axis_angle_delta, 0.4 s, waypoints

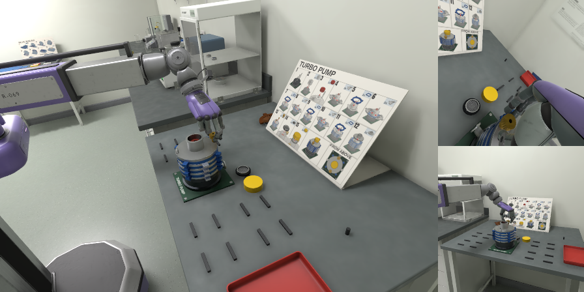R 658 -398 155, -1 1 -100, 6 -100 -1, 28, tips 15 26 121, 24 68 123, 7 69 122, -9 31 77, -18 32 68. Base. Camera 359 -954 516, 41 73 -54, 83 -55 -11

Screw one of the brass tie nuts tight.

position: -0.1 0.0 0.2; rotation: 0.00 -0.02 1.00 42.4; gripper: 1.7; thumb: 0.0 0.5 0.1; index: 0.0 -0.6 0.1; middle: 0.0 -0.6 0.1; ring: 0.0 0.0 0.1; little: 0.1 0.1 0.2
base: 0.0 0.0 0.0
